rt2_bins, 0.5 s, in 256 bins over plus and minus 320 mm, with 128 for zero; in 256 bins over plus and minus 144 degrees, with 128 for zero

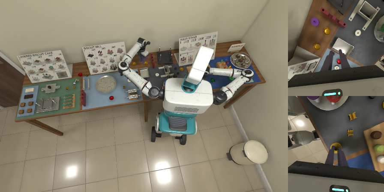R 330 -186 847, 1 0 -100, 95 -30 0, 14. L 498 380 963, 0 0 -100, -59 -81 0, 26. Base. Camera -494 247 2175, 45 6 -89, 10 -100 -2

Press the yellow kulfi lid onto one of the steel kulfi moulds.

0 136 156 167 128 128 128 255 128 128 128 128 128 128 204 128 128 128
